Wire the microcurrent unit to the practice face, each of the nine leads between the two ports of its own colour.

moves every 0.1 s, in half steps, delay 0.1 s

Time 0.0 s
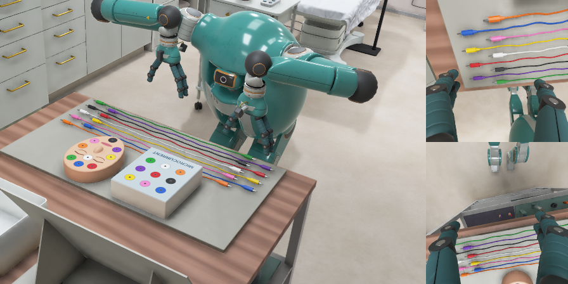C533 R476705652499600500579501439126t500425646i512574647m488574647e418659697 L539705576500600500421499561126t500575645i512426647m488426647e613659583

hold
B503498506
B510493521
B519488538
B524485549
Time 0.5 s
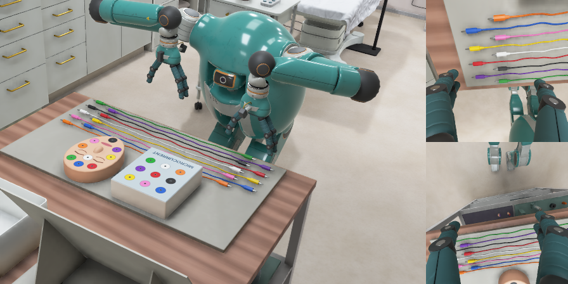C533 R476704648499600500582501442126t500425646i512574647m488574647e416659693 L542705575499600500418499558126t500575645i512426647m488426647e614659584

B524486548
B518489536
B508495517
hold
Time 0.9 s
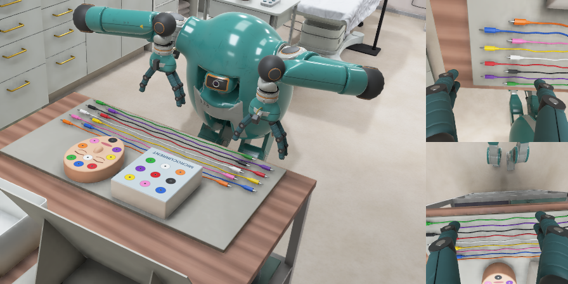C533 R473705634500600501588501453126t500425646i512574647m488574647e409659669 L548705570500600500412499547126t500575645i512426647m488426647e620659590

hold
hold
hold
hold
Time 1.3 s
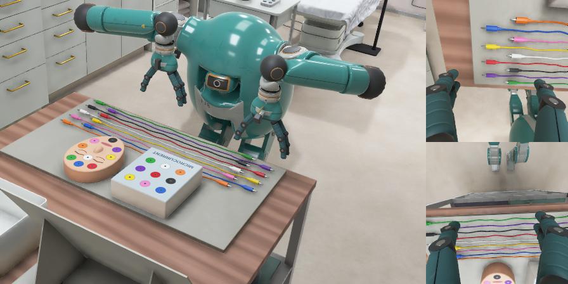C533 R474704635499600500588501453126t500425646i512574647m488574647e409659670 L549705571499600500412499547126t500575645i512426647m488426647e620659590

hold
hold
hold
hold
hold
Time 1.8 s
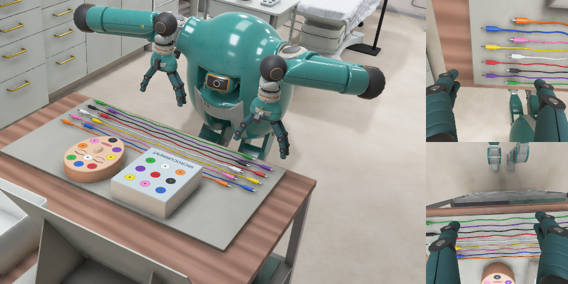C533 R473705635499600500588501453126t500425646i512574647m488574647e409659670 L549705571499600500412499547126t500575645i512426647m488426647e620659590

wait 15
R490500497500502500500t500507500i500493500m500493500 L498502496500502500500t500492500i500508500m500508500
R479500494500508500500t500512500i500488500m500488500 L495504489500506500500t500488500i500512500m500512500
R471500491500516500500t500511500i500489500m500489500 L493506489498514498500t500489500i500511500m500511500
R467502488500522502500t500509499i500490499m500490499 L495504489496522498500t500491500i500511500m500511500
